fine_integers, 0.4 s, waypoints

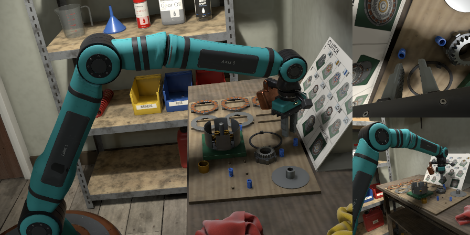R 900 -79 70, -1 0 -100, -91 -41 1, 26. Camera 402 -1146 793, 12 87 -48, 97 -20 -13
89953,-7941,7007,26366,-16989,-89,2591

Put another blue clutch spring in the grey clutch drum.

91773,-8458,6469,26507,-16874,-44,2591
